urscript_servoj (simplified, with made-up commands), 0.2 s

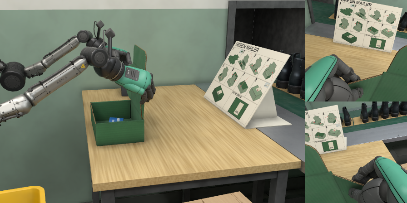R joints 52 29 -25 89 40 -61 62, 693 -151 930, 26 65 -71, 92 -38 -2, 0, tips 16 40 124, 22 52 124, 4 52 125, -13 52 121, -27 50 109. L joints 47 13 -10 89 28 -69 51, 694 144 930, 27 -64 -72, -92 -39 1, 0, tips 15 -38 123, 21 -50 125, 4 -51 124, -12 -53 121, -27 -49 109. Torso joints 201. Base. Camera 484 -1168 1211, 22 93 -29, 97 -23 0
right: servoj([0.9013, 0.5040, -0.4330, 1.5518, 0.6963, -1.0672, 1.0844])
right: rq_move(255)
right: set_thumb([0.016, 0.040, 0.124])
right: set_index([0.022, 0.052, 0.124])
right: set_middle([0.004, 0.052, 0.125])
right: set_ring([-0.013, 0.052, 0.121])
right: set_little([-0.027, 0.050, 0.109])
left: servoj([0.8254, 0.2339, -0.1713, 1.5509, 0.4808, -1.2068, 0.8882])
left: rq_move(255)
left: set_thumb([0.015, -0.038, 0.123])
left: set_index([0.021, -0.050, 0.125])
left: set_middle([0.004, -0.051, 0.124])
left: set_ring([-0.012, -0.053, 0.121])
left: set_little([-0.027, -0.049, 0.109])
set_torso([0.201])
set_base([0.000, 0.000, 0.0000])

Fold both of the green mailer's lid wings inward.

right: servoj([0.8572, 0.4767, -0.4450, 1.6558, 0.4686, -1.1398, 1.3267])
right: set_thumb([0.018, 0.066, 0.111])
right: set_index([0.020, 0.040, 0.118])
right: set_middle([0.005, 0.043, 0.121])
right: set_ring([-0.012, 0.048, 0.119])
left: servoj([0.7753, 0.2093, -0.2111, 1.6539, 0.2776, -1.2397, 1.1064])
left: set_thumb([0.018, -0.063, 0.113])
left: set_index([0.019, -0.035, 0.119])
left: set_middle([0.005, -0.045, 0.121])
left: set_ring([-0.012, -0.048, 0.120])
set_base([0.000, 0.000, -0.0002])
